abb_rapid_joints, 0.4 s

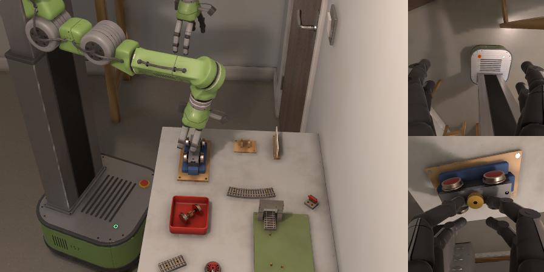R joints 1 1 76 17 129 133 -151, 513 -213 77, -20 -4 -98, 18 -98 0, 31, tips 18 -24 147, 18 23 147, -18 23 146, -18 -23 147. L joints -6 -59 93 82 111 159 -153, 350 169 160, 0 0 -100, 0 -100 0, 126, tips 18 74 147, 18 -74 147, -18 -74 147, -18 74 147. Torso joints 776. Base. Camera 982 -1266 1148, -28 69 -67, 93 38 1
T_ROB_R: MoveAbsJ [0.7,0.9,75.9,16.8,128.6,132.8,-150.5], vmax, fine, tool0;
T_ROB_R: g_MoveTo 31.1;
T_ROB_R: Set_thumb [18.3,-23.8,147.0];
T_ROB_R: Set_index [18.4,23.3,146.7];
T_ROB_R: Set_middle [-18.4,23.1,146.2];
T_ROB_R: Set_ring [-18.4,-23.3,146.8];
T_ROB_L: MoveAbsJ [-6.1,-58.9,93.4,82.1,110.8,158.5,-153.2], vmax, fine, tool0;
T_ROB_L: g_MoveTo 126.1;
T_ROB_L: Set_thumb [18.4,74.0,146.6];
T_ROB_L: Set_index [18.4,-74.1,146.5];
T_ROB_L: Set_middle [-18.4,-74.1,146.5];
T_ROB_L: Set_ring [-18.4,74.1,146.5];
Set_torso [776.4];
Set_base [0.0,0.0,0.0];

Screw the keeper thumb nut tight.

T_ROB_R: MoveAbsJ [0.6,0.8,76.1,16.5,128.5,132.6,-151.8], vmax, fine, tool0;
T_ROB_R: g_MoveTo 26.1;
T_ROB_R: Set_thumb [18.3,-19.8,147.0];
T_ROB_R: Set_index [18.4,20.3,146.7];
T_ROB_R: Set_middle [-18.4,21.1,147.2];
T_ROB_R: Set_ring [-18.4,-20.3,146.9];
Set_base [0.1,0.2,0.0];
